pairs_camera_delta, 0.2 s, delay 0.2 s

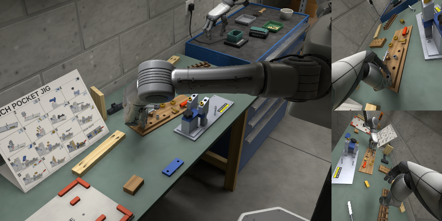R 240 -364 1656, 1 80 59, -93 23 -30, 51, tips 13 17 134, 25 85 136, 7 85 135, -11 44 71. L -94 54 1472, 1 81 59, -6 59 -81, 1, tips 16 -38 133, 22 -63 135, 7 -48 77, -11 -44 69. Base. Camera 1806, 0 -81 -59

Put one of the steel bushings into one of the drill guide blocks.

R: position x=+0 y=+0 z=+0 grip=-1 thumb thumb_x=+0 thumb_y=-1 thumb_z=+0 index index_x=+0 index_y=+0 index_z=+0 middle middle_x=+0 middle_y=+0 middle_z=+0 ring ring_x=+0 ring_y=+0 ring_z=+0 | L: position x=+0 y=-18 z=-13 grip=-1 thumb thumb_x=+2 thumb_y=-18 thumb_z=-7 index index_x=-2 index_y=+19 index_z=-8 middle middle_x=+0 middle_y=+0 middle_z=-5 ring ring_x=+0 ring_y=-1 ring_z=-5 | base forward=+0 left=+0 turn_left=+0.0
